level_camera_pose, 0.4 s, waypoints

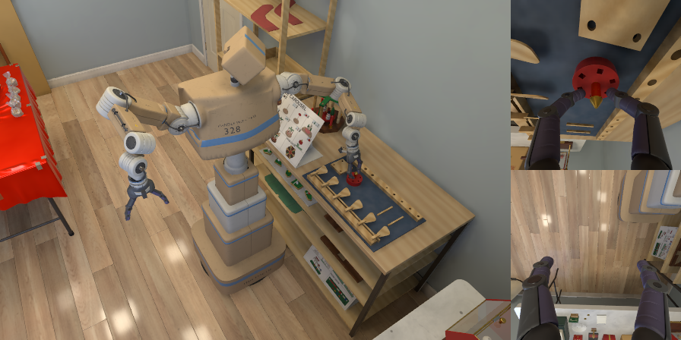R -376 1070 832, 0 100 0, 86 0 52, 126, tips 0 -74 146, 0 74 147. L 538 1359 1295, 24 94 -23, 69 0 72, 31, tips 0 24 146, 0 -24 147. Base. Camera 1417, 1 72 70, 100 -2 0
R406768458500600500586500552126t500500500i500500500 L634840574524594477569500572031t500500500i500500500 B500500500

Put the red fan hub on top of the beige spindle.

L634840574524594477569500572022t500496500i500505500
